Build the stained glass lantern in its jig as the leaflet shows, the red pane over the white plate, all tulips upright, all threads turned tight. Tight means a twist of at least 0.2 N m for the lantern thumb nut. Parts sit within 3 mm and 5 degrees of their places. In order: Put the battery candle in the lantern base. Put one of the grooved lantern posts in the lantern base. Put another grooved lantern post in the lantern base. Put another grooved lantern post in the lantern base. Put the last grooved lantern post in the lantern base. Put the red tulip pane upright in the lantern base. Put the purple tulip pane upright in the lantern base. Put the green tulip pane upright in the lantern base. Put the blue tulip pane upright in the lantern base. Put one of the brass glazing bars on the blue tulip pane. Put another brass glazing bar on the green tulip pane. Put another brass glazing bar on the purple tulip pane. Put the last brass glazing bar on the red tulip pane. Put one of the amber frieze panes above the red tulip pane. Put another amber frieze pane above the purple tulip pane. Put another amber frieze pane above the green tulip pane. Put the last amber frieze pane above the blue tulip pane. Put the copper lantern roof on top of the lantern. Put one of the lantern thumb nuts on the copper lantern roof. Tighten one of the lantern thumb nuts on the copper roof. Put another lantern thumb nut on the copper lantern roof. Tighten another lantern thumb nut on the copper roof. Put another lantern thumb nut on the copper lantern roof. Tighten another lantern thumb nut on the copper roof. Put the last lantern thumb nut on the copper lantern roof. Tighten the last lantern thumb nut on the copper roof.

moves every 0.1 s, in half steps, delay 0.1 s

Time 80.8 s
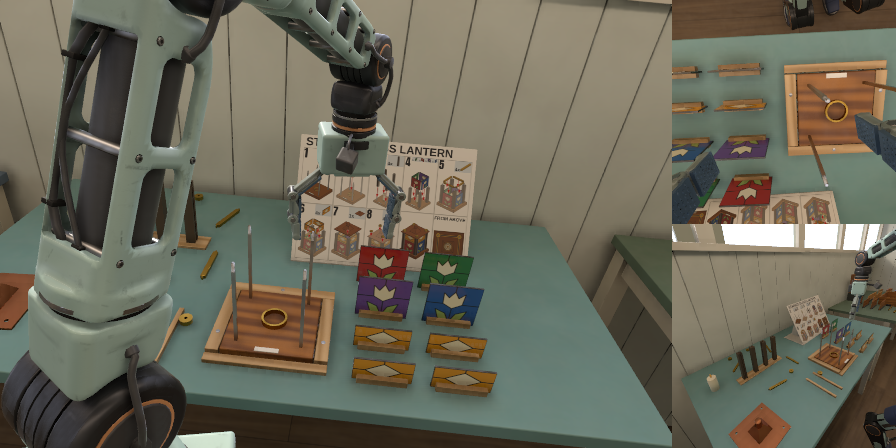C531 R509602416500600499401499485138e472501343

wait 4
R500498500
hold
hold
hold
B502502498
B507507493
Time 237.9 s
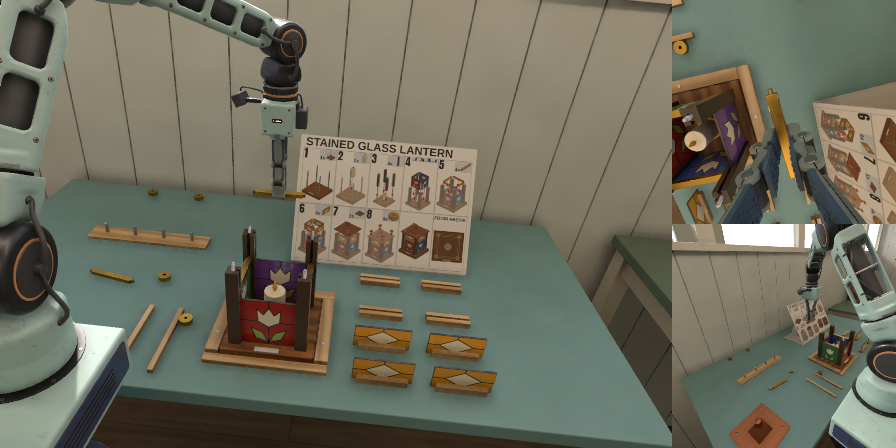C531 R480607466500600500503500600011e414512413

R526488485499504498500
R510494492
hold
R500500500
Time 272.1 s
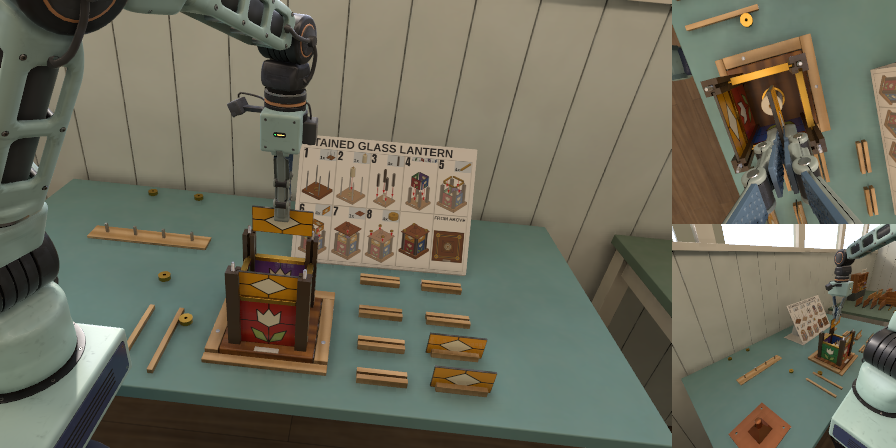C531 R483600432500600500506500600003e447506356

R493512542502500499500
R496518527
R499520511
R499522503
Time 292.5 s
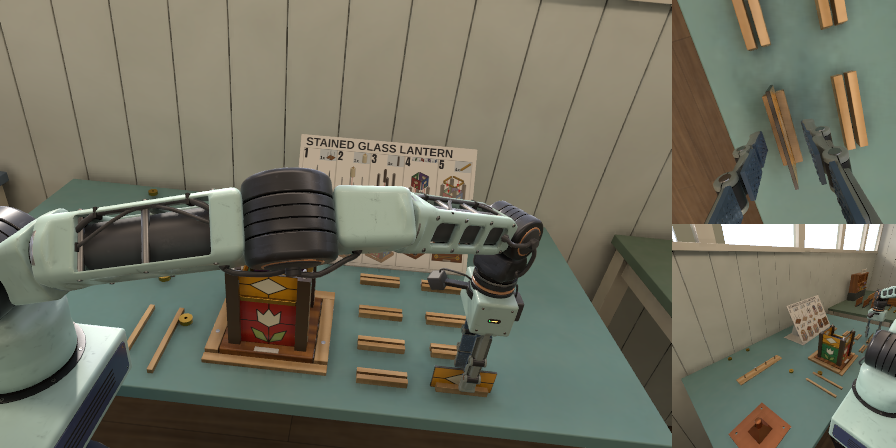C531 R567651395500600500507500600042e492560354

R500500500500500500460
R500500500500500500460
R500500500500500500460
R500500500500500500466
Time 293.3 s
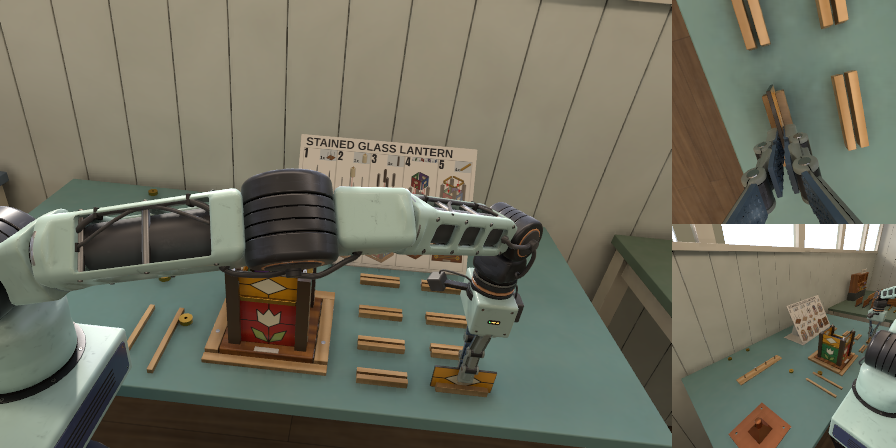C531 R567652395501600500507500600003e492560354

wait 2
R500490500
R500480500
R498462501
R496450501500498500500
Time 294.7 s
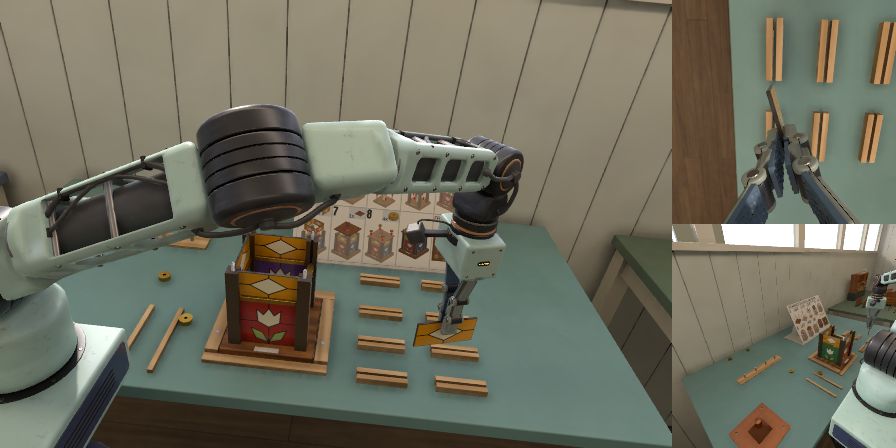C531 R554628401501600500473500596003e485544349

R451470519501464502500
R452470521500464500500
R452468521498462501500
R452468521499462503500
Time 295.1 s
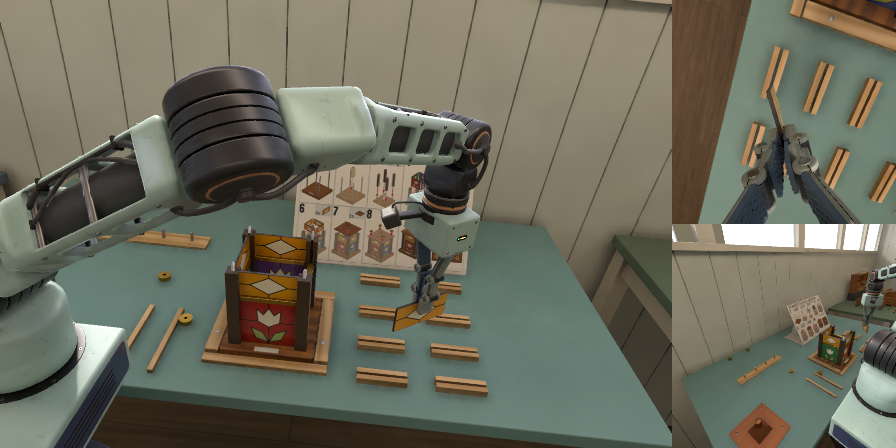C531 R543622405501600500448500585003e480536347

R452470521501464502500
R451470519501466502500
R450468521501464502500
R450470521501462502500
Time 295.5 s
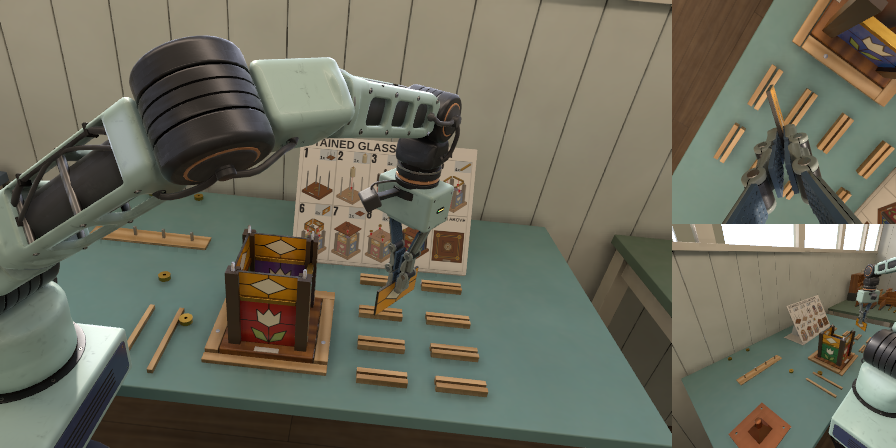C531 R533615410500600500426500567003e476531345

R452470521501464502500
R452470521501464502500
R452470521500464500500
R452468521500464500500
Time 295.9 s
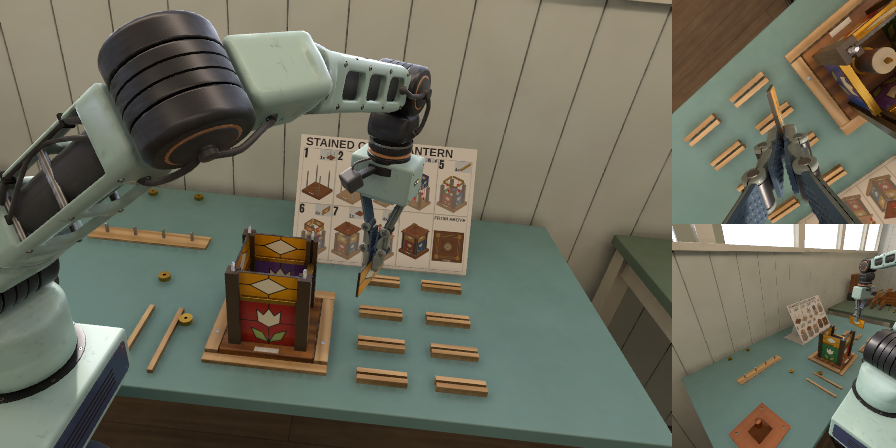C531 R522608414500600500410500544003e472527343

R452468521501464502500
R454472520501466502500
R459474516501470502500
R467480514501474502500
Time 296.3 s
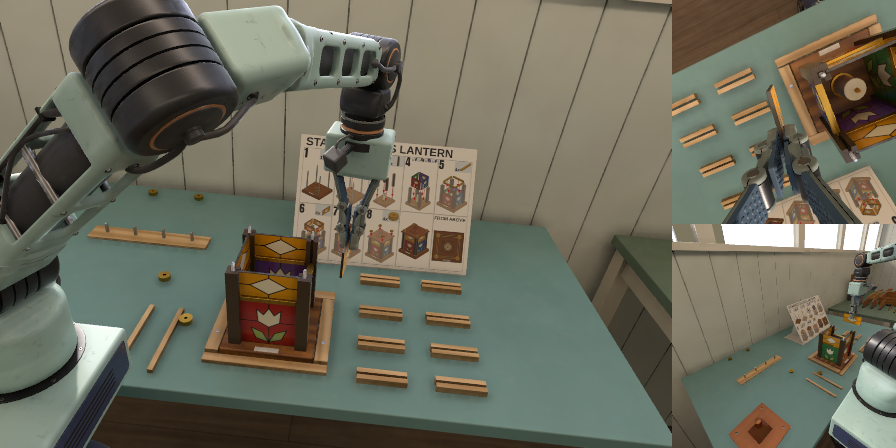C531 R511602419500600501402500519003e468524342

R476486510501482502500
R486492507500490500500
R494496502500496500500
R500498500
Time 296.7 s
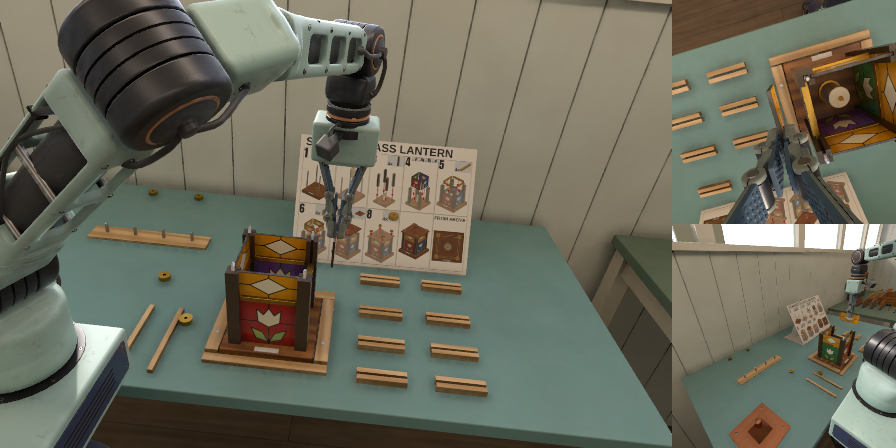C531 R507599421500600501400500507003e467523342

hold
R500500500
R498500501
R491500503
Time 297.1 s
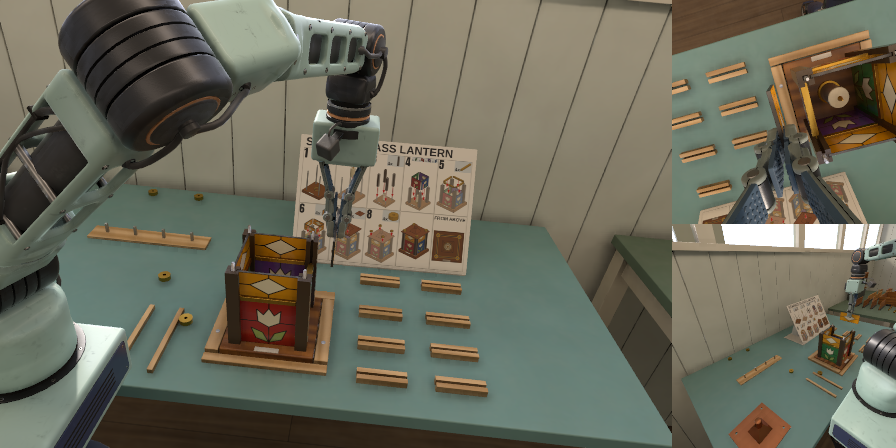C531 R507599420499600501400499507003e467523342

R479502507500498500500
R467504514
R457506517
R461512516
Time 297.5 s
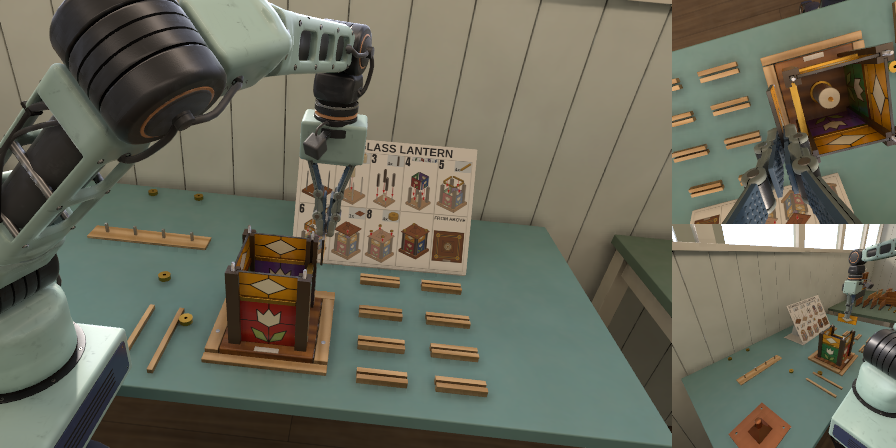C531 R501600423500600500400500506003e466521342

R472518510
R487522505
R496522501
R500518500
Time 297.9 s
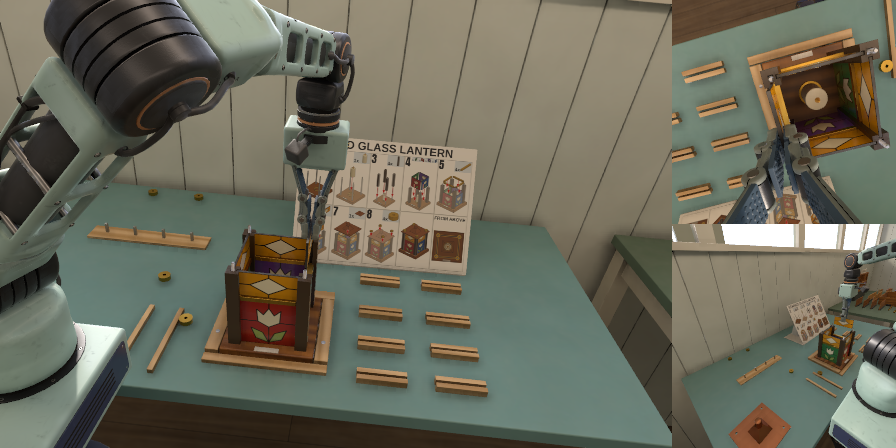C531 R496604424500600500400500506003e465520343

R501510502
R500504500
R500502500
hold
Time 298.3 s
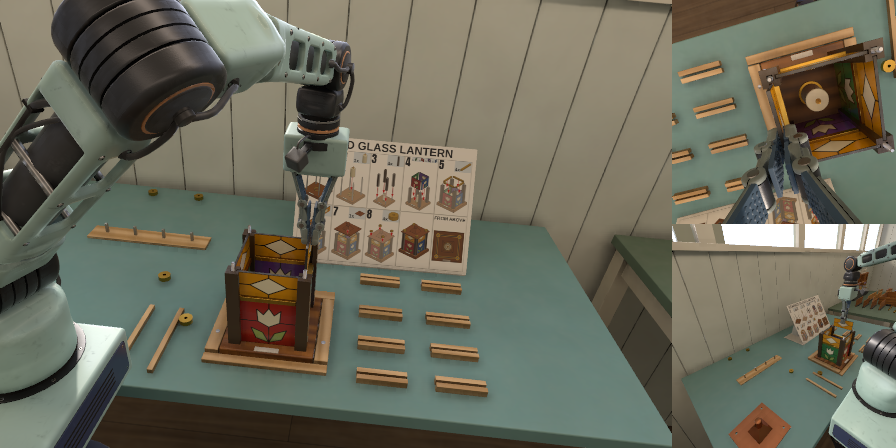C531 R496606425499600501400499506003e466521343

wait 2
R499502498
R499504498
R502506499
R502506499
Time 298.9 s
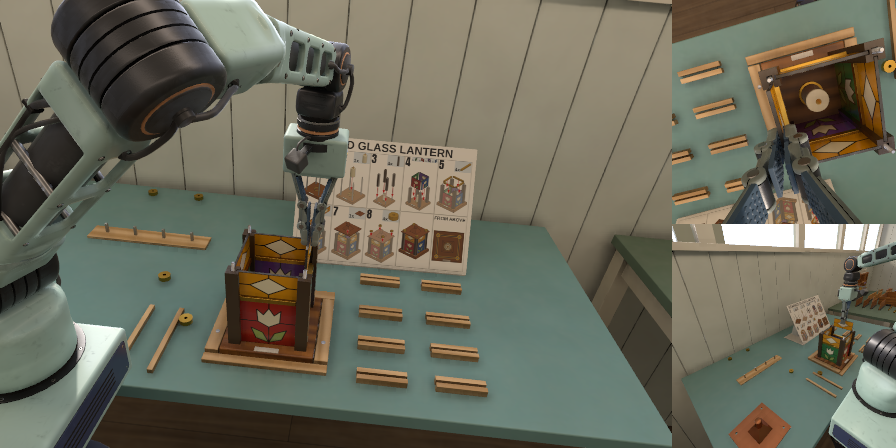C531 R496607424499600501400499506003e466521343

R500504500
hold
hold
hold
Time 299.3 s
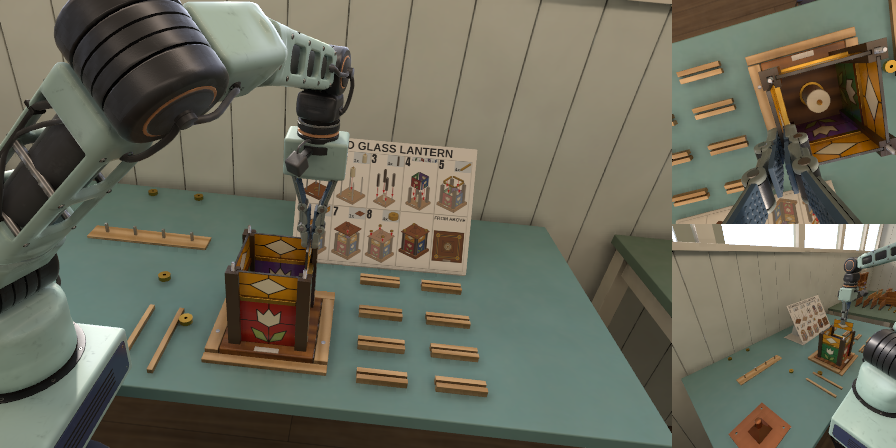C531 R497608424499600501400499506003e466521343

R500510500
R500522500
R499538503
R499546503
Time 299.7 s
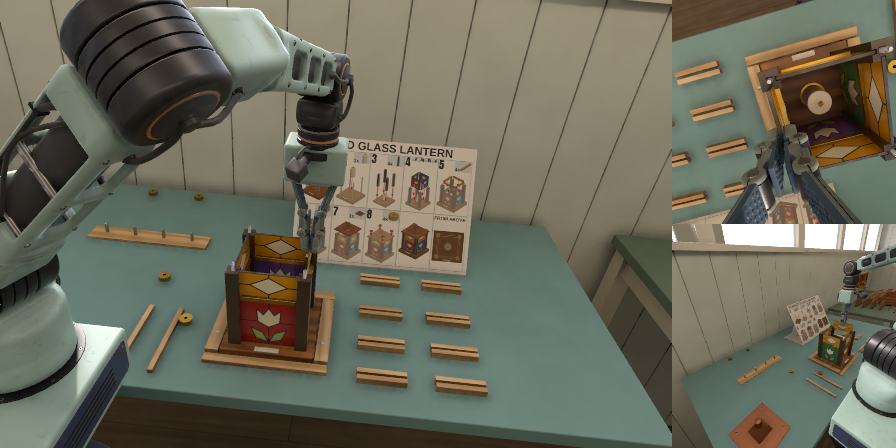C531 R497611424499600501400499506003e467522343

R500542500
R499532498
R500518500
R500508500
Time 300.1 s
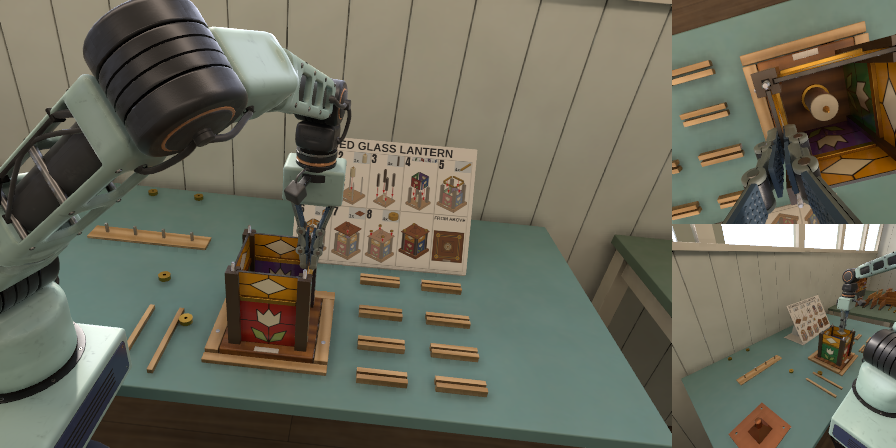C531 R496619424499600501400499506003e470525344

hold
R500502500
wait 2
R500502500500500500516
hold
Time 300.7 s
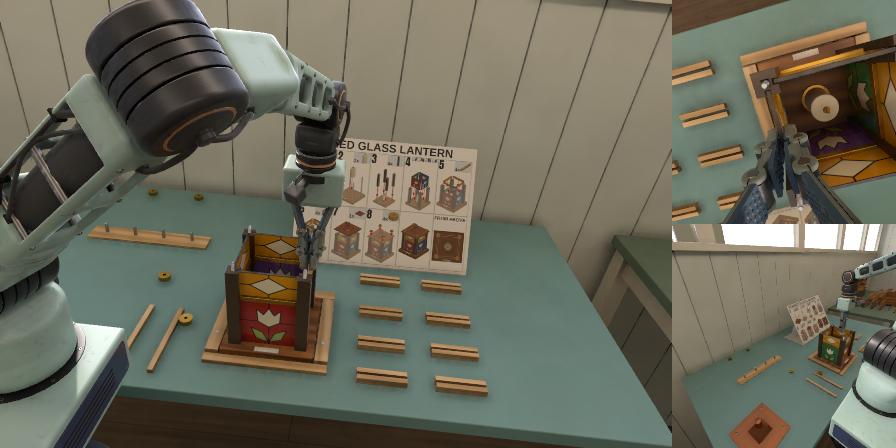C531 R496620425500600500400500506003e470525345

hold
hold
hold
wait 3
R500492500
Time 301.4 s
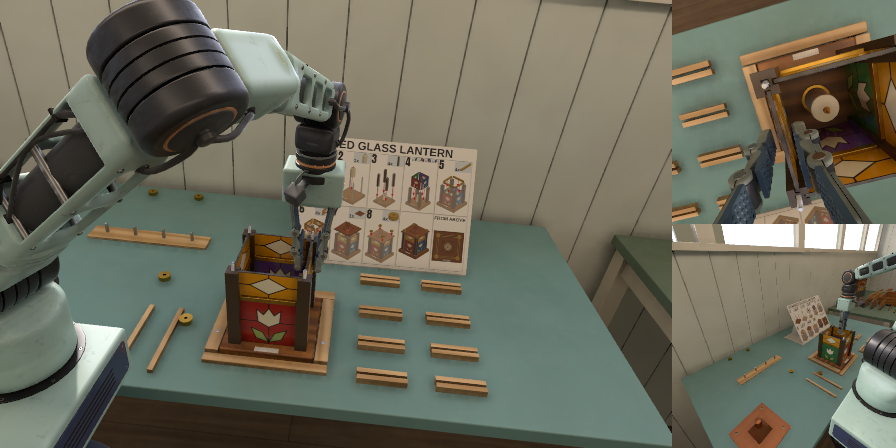C531 R496620425500600500400500506022e470525345

R500480500
R500464500
R498450501
R489442504
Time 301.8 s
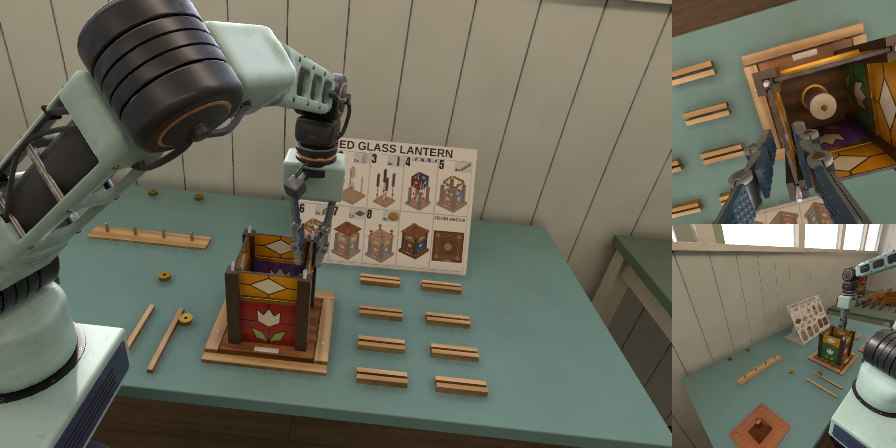C531 R496616424500600500400500506022e468523344

R476442504e479482495
R454454507500498500500
R436470511500498500532
R415486517
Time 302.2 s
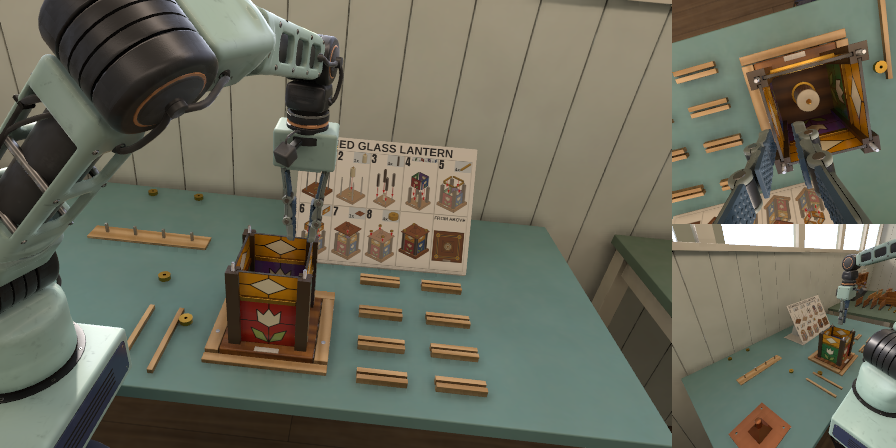C531 R491604426500600501400500505022e463519343

R403496519
R398502518501498502500
R396504517e474480509
R397506514e479484512
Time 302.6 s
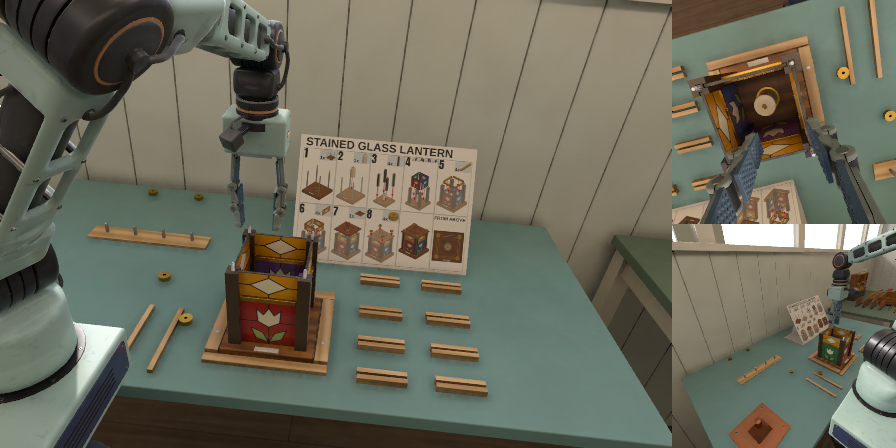C531 R470602429500600501400500504054e455512345

R397508514e478484516
R396514512499498503500e477484520
R396520512e478484527
R398524512501498502500e476482529
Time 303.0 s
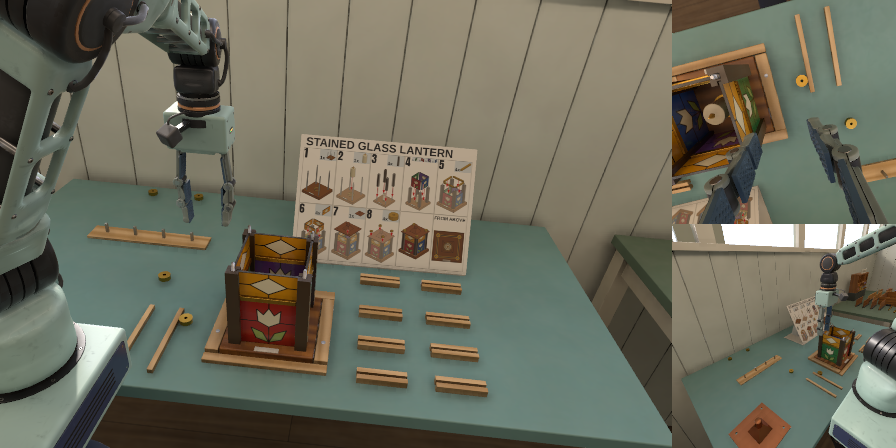C531 R448605432500600500400500504054e449508348

R398528510e472480535
R400528509501498502500e469482538
R400528509e464482542
R399530507501498502500e456482543
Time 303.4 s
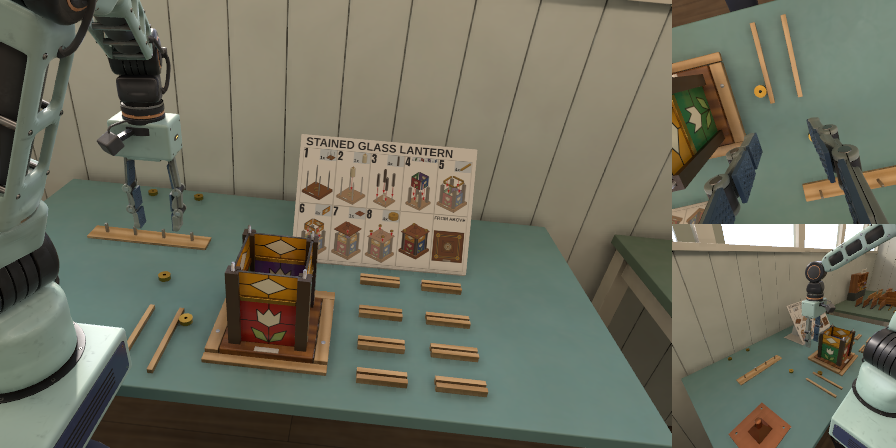C531 R426611434501600500400501503054e442503356

R398530505e447480544
R396528506e437480543
R398528504501498504500
R399528503
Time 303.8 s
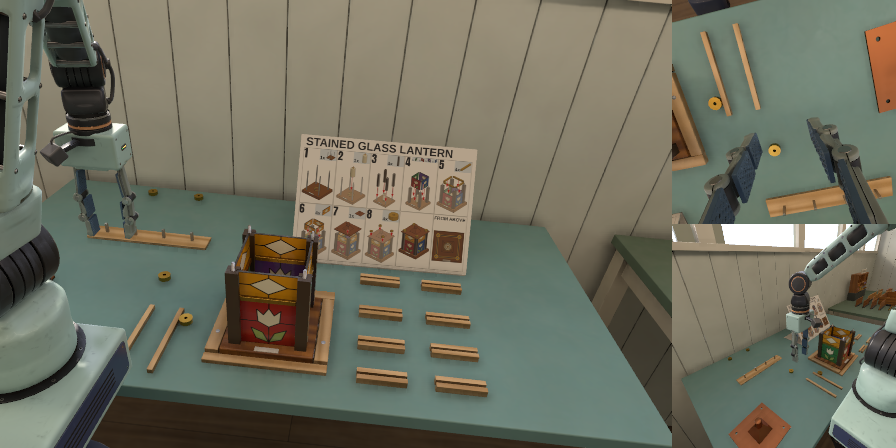C531 R403617435501600500400501502054e429499367

R397528502501498502500
R398526504
R398526504e354510500
R397530502501498504500e397516508
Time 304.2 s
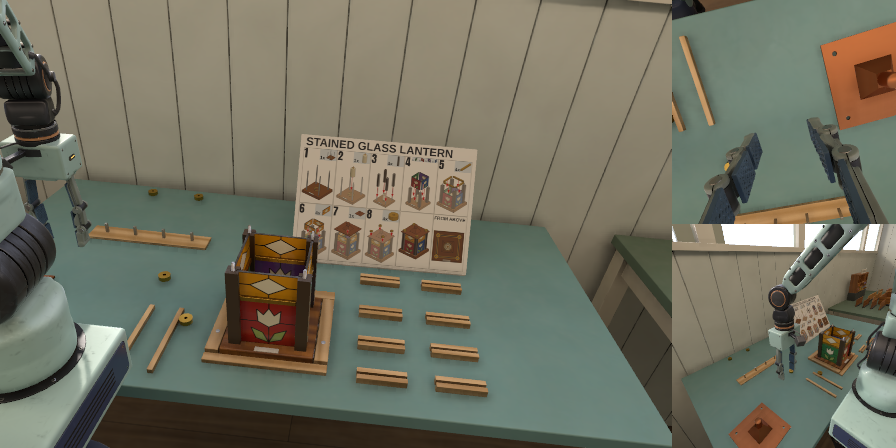C531 R381624435501600499400501501054e399497371

R397530502e421520510
R400526498501498504500e427522504
R399526495501498502500e429524501
R412522496501498502500e443522501
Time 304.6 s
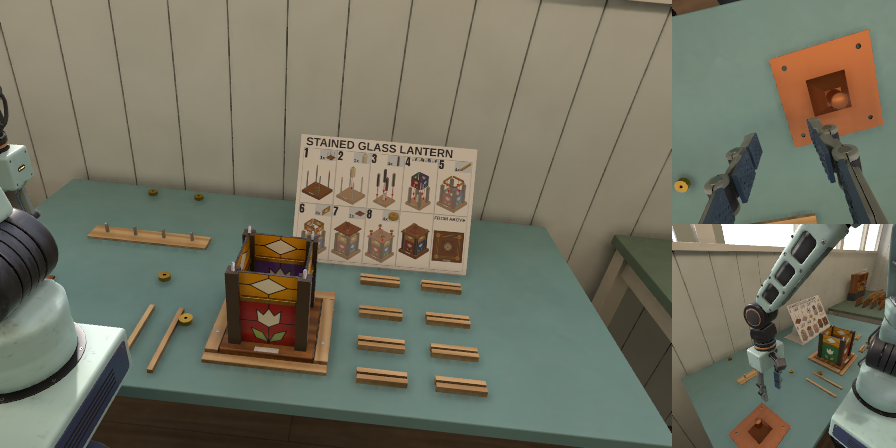C531 R359630435501600500400501500054e377501372

R429518497e458520500
R451512498501498504500e472514499
R470508498
R487502500
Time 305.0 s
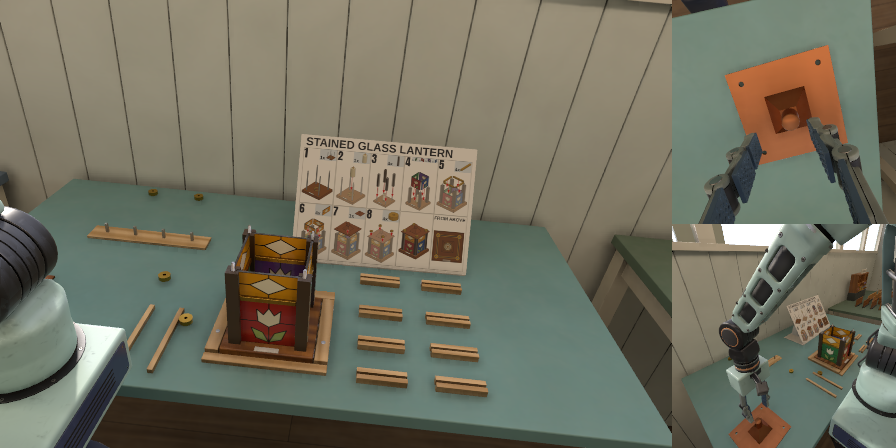C531 R343635433501600500400501499054e366506372

R496500501
hold
hold
R502508499
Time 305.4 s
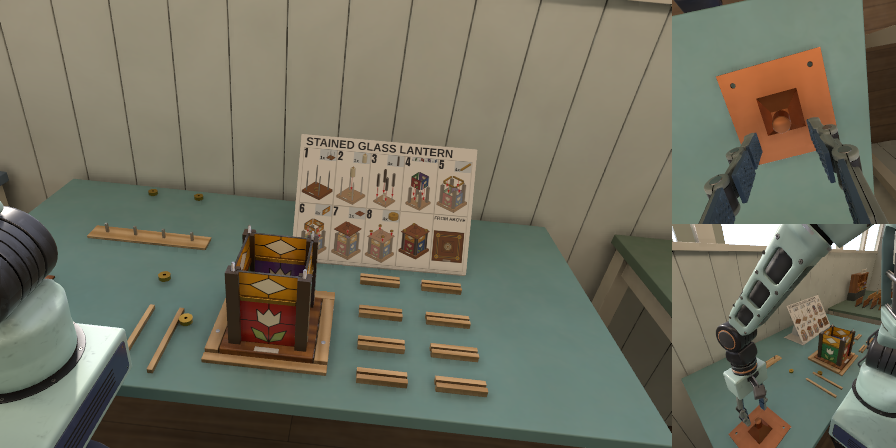C531 R341635433500600500400500498054e365507372

R504518499
R503530497499500498500
R501538497
R502544499
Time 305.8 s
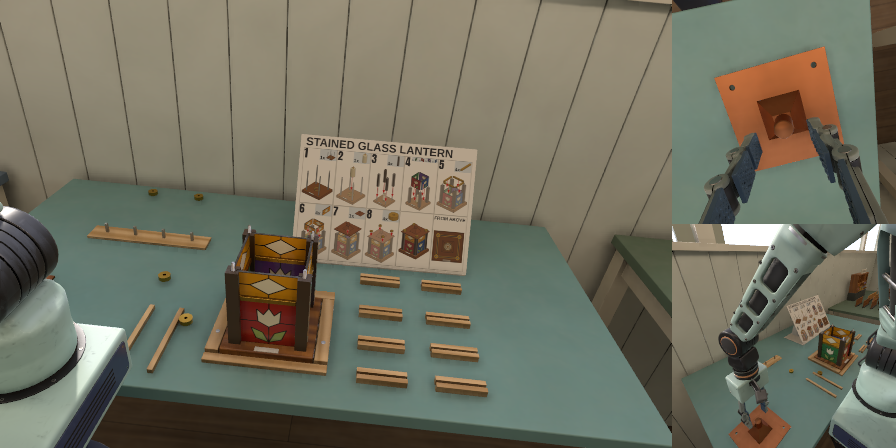C531 R342640433501600500400501498054e363508373

R501540502
R500530500
R500518500
hold
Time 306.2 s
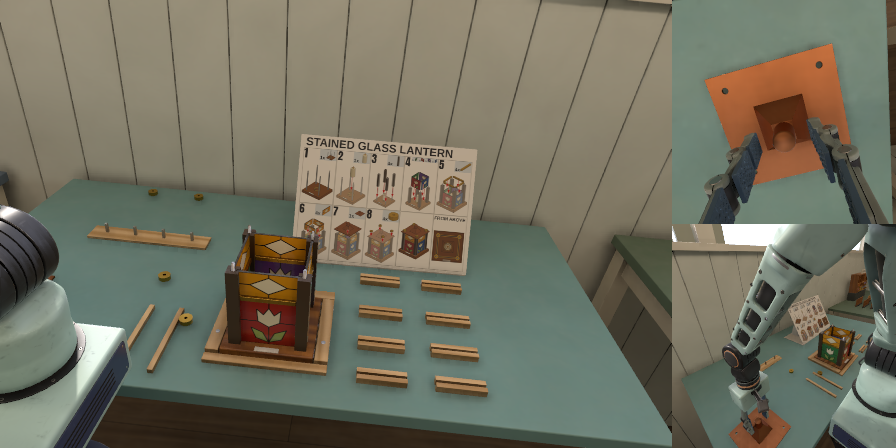C531 R342648433501600500400501498054e358512377

R500502500
hold
R500500500502500499460
R500500500502500499460
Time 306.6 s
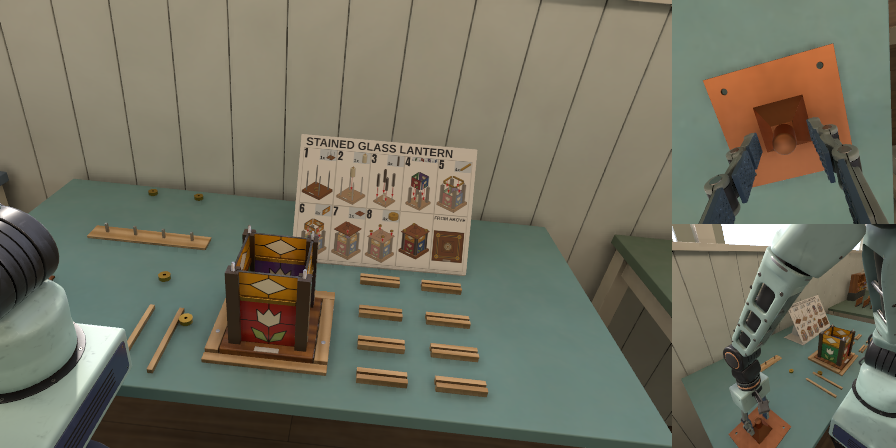C531 R342649433501600500400501498054e357512378

R500498500500500500460
R500500500500500500460
R500500500500500500470
hold
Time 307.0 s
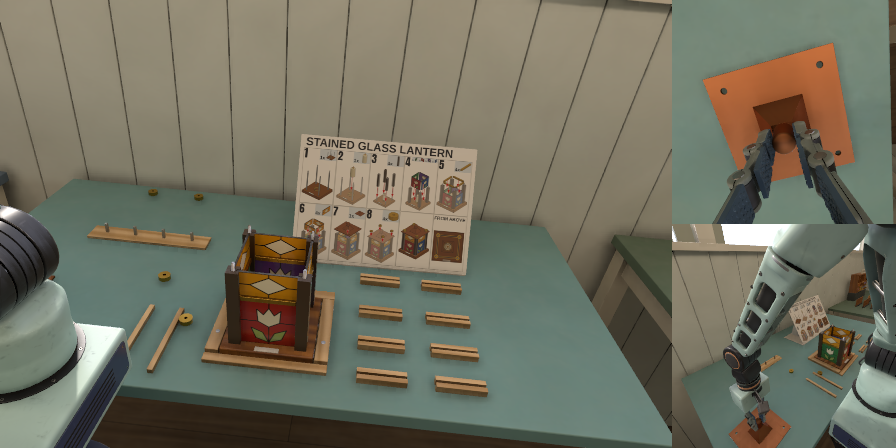C531 R342648433501600501400501498023e357512377

hold
hold
R500492500
R504482499
R516466503
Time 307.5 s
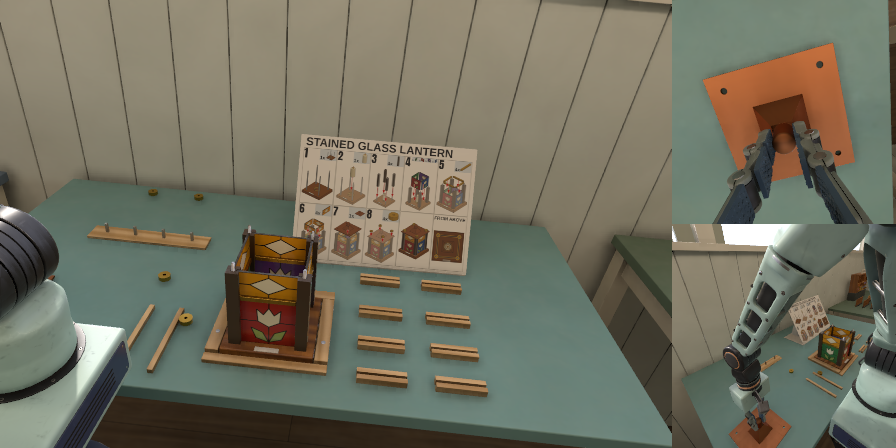C531 R342648433501600500400501498023e358512377

R531456504
R549446506500502500500
R568442508
R585444509500502500500e574466487
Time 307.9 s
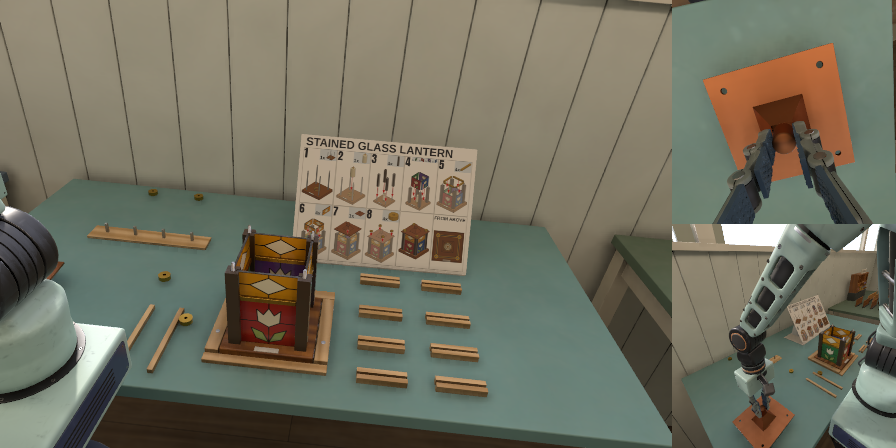C531 R350638434501600501400501499023e366506374

R596448509
R597448507500502500500
R599448504
R601448503498502501500
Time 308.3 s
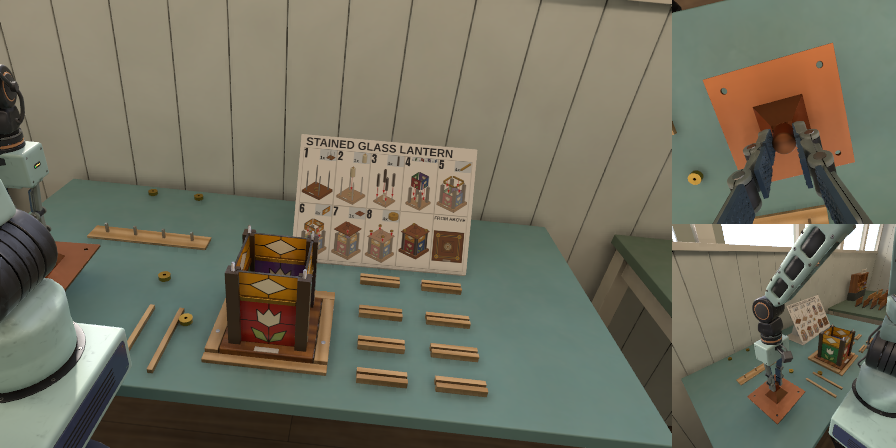C531 R371626436500600501400500500023e386499372

R597452500
R600450501499502498500
R602448501e646522469
R597448498500504500500e616526456
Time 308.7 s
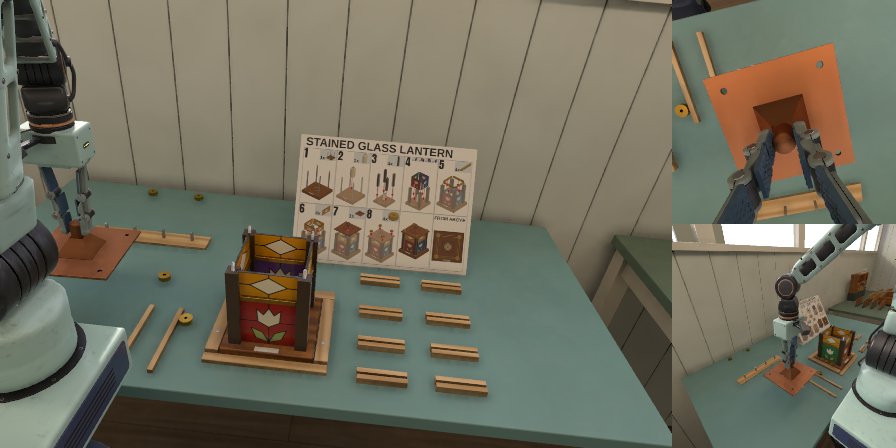C531 R393616436500600500400500501023e420497369

R596448496e592528447
R599446493e573528443
R599446491e559528444
R600448491502502499500e549528445
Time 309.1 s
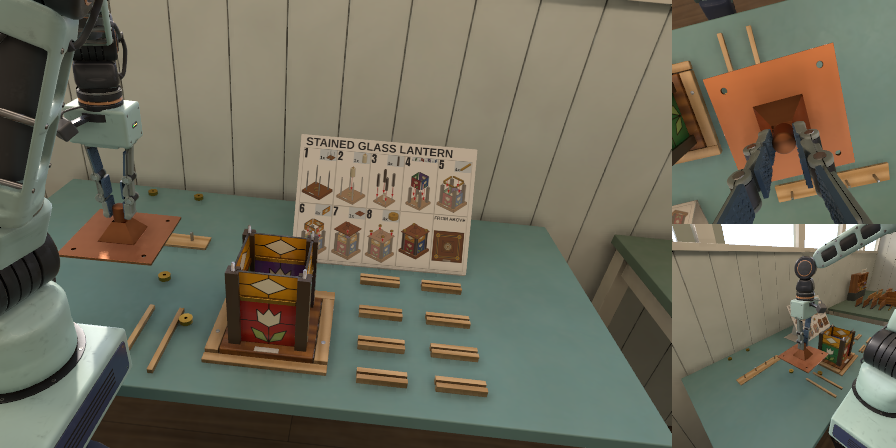C531 R414604435499600500400499503023e442504359

R600450489e537526449
R600456484499502498500e531526454
R598466483499502498500e525524462
R600476483499502498500e524524464
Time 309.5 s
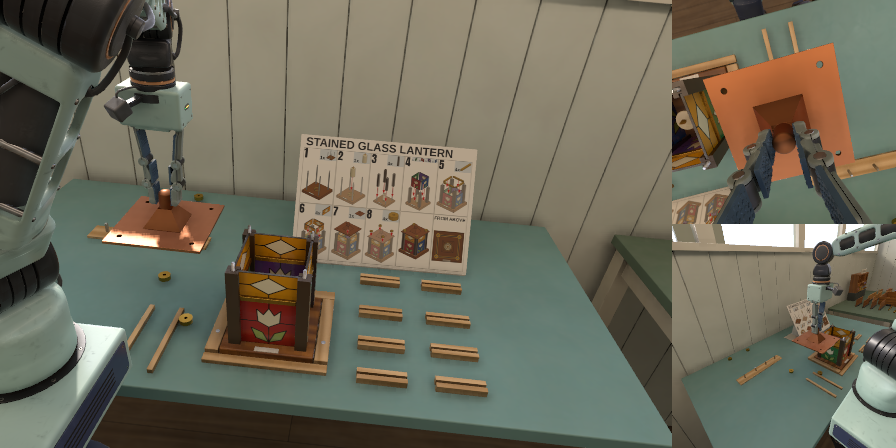C531 R436595432499600501400499504023e452510347

R603484479e521522468
R593494481500502500500e518520473
R574498483e514516480
R551500489501502497500e506510487
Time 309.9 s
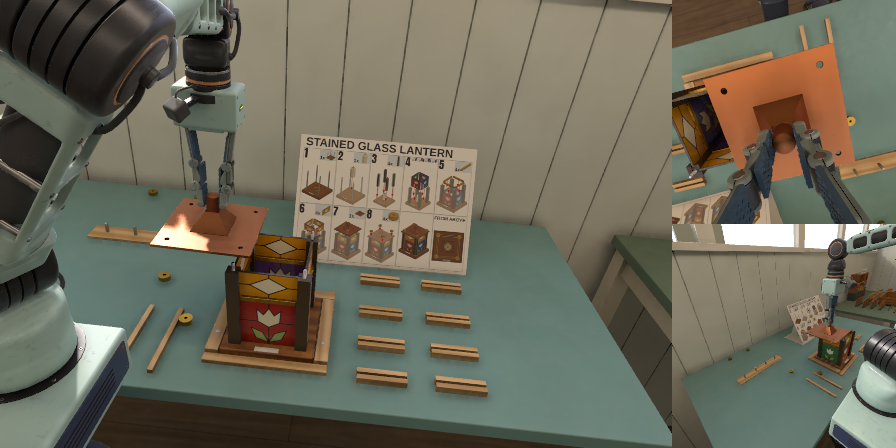C531 R457593427498600501400498506023e458516340

R532498493
R512496498
R504496499
hold
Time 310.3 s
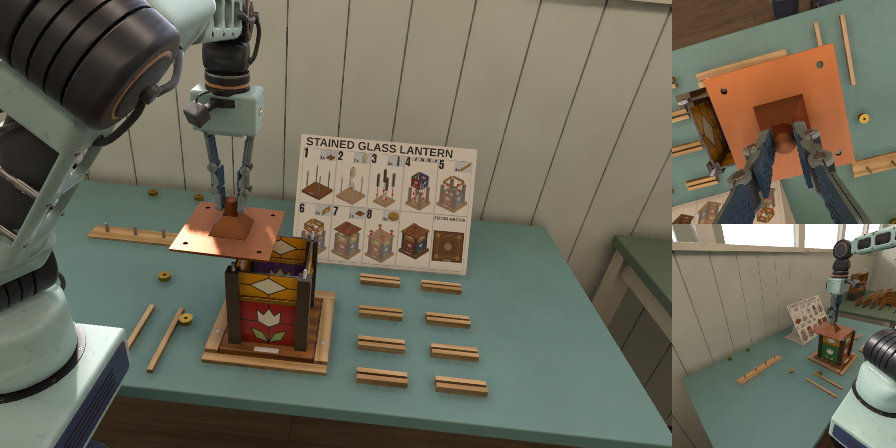C531 R463593426499600501400499506023e459517338

hold
R509498501
R523500499
R542504498
R556506498
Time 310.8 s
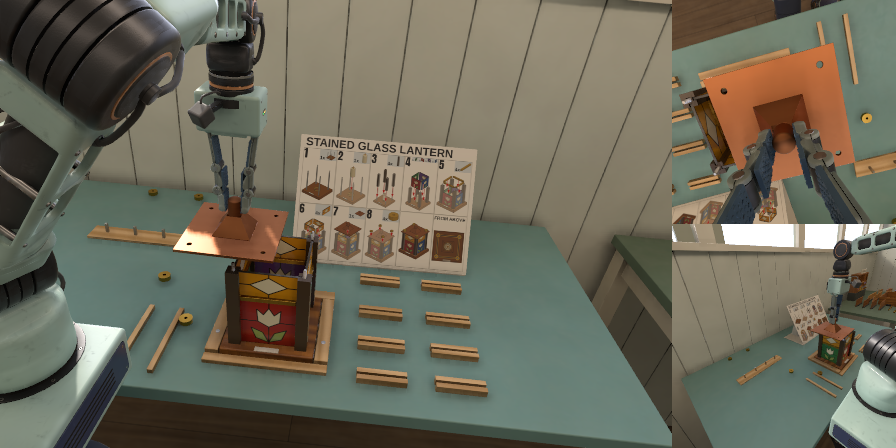C531 R465593426499600501400499506023e459517338

R563508497499500498500e522516503
R558508497
R544512498
R527514499
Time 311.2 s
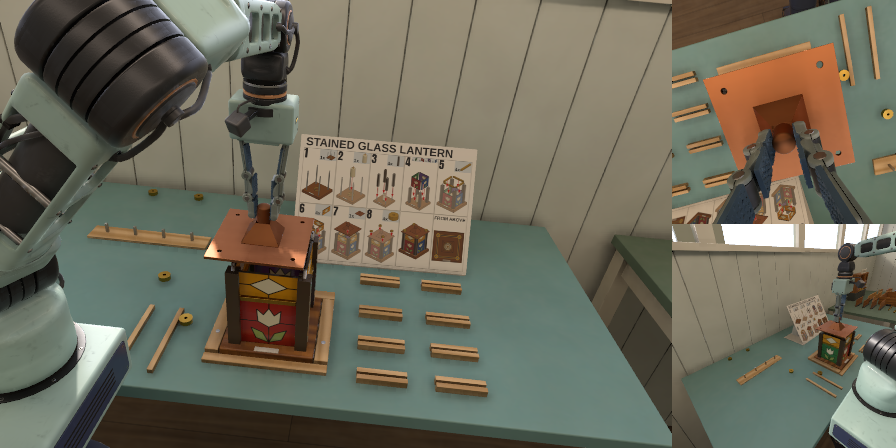C531 R478596425500600501400500506023e464521338

R511510501
R503506501
hold
R499498498
